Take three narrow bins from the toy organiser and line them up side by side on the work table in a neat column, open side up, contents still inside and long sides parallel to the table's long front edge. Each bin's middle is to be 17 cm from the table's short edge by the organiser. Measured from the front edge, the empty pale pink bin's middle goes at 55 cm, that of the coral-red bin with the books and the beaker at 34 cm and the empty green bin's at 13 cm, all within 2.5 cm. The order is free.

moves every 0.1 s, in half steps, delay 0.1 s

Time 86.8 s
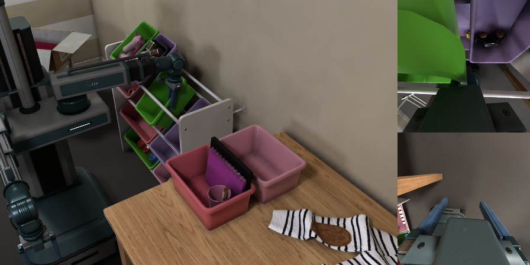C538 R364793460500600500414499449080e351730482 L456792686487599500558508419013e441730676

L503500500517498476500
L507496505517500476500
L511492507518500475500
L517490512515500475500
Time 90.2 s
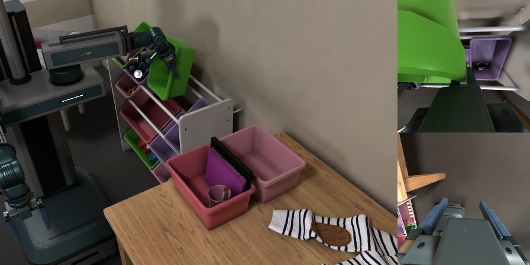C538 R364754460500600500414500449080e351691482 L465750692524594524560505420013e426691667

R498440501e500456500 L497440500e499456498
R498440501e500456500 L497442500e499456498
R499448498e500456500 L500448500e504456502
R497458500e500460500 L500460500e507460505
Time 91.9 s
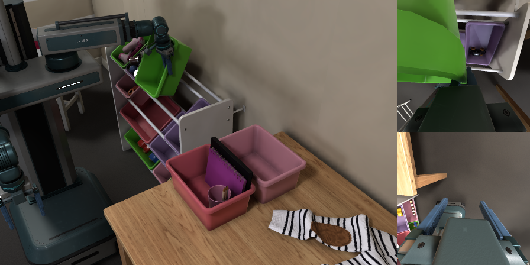C538 R364741460500600500414499449080e351678482 L457740672503599514568508427013e431678657

L464498411484482518500
L466496410484480518500
L468494410484480515500
L470492409484482515500
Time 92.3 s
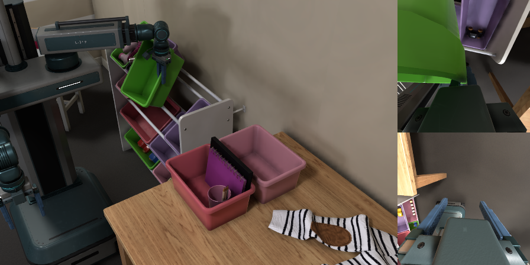C538 R364741460500600500414499449080e351678482 L450741653489599502576510436013e432678648

L471490407486480514500
L474488408484480513500
L479488407483480511500
L483486406485478510500
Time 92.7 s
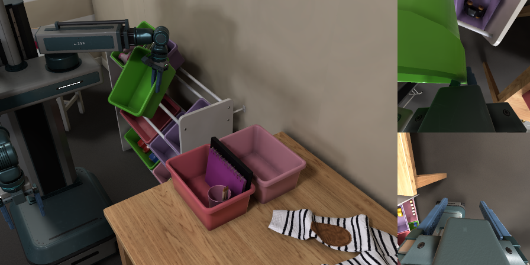C538 R364741460500600500414499449080e351678482 L445739633480597488584511447013e432678639

L486486406485478510500
L489484406483478508500
L493484405483478508500
L496482406485478507500
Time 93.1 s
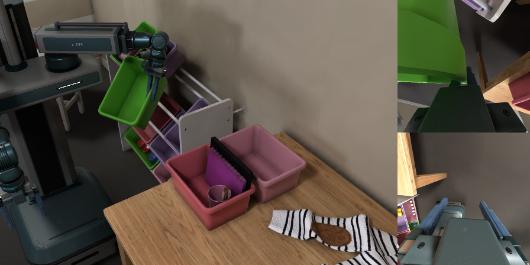C538 R364741460500600500414499449080e351678482 L443737613477594474591511460013e432678631

L499482406485478507500
L501482406485478504500
L506480405485476504500
L509480406484476503500
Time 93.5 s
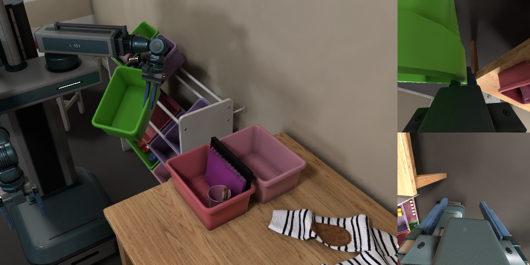C538 R364741460500600500414499449080e351678482 L443734593478589461596512474013e432678622

L511480406484476503500
L514478406484476503500
L517478407486476501500
L521478408486476501500
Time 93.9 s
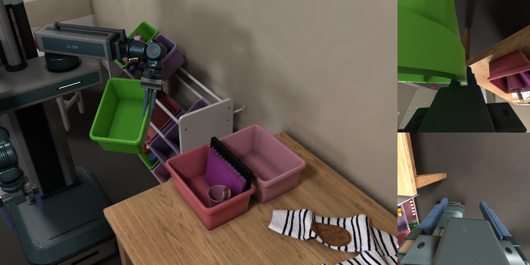C538 R364741460500600500414500449080e351678482 L446731573484584448599512490013e431678612

L524476409486474501500
L527476409484474500500
L528476411486476499500
L532476412486476499500
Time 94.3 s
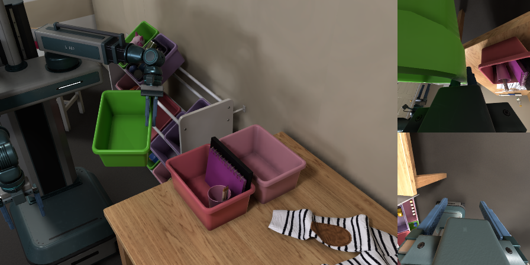C538 R364741460500600500414500449080e351678482 L451727554495578438599512507013e431678602

L533476414486474499500
L535474413486474496500
L536474411486474496500
L538474413487474497500
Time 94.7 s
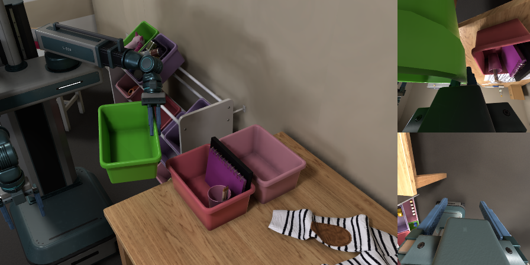C538 R364741460500600500414500449080e351678482 L458723535509572431596511524013e431678590

L540474413489476496500
L541474410488476494500
L540476406491476495500
L539478405492478496500
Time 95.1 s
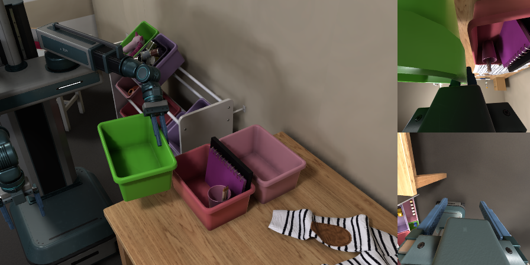C538 R364741460500600500414500449080e351678482 L467719516524565428591511540013e432678574

L531482411495482497500
L522488423496488498500
L512490444499492498500
L505494465
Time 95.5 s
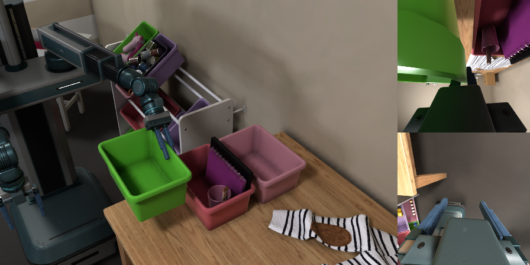C538 R364741460500600500414500449080e351678482 L473717497534562429586510551013e433678558

L499494486
L499494498
L498494504498500501500
hold
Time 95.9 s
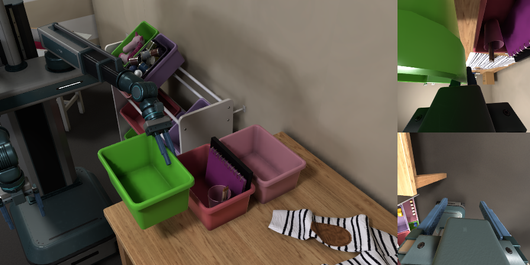C538 R364741460500600500414500449080e351678482 L474717494536561429585510551013e433678556

L498496501
R498502501e502506499 L498502501e502506499
R498514501e500518500 L498514501e502518499
R498530501e500532500 L498528501e502532499
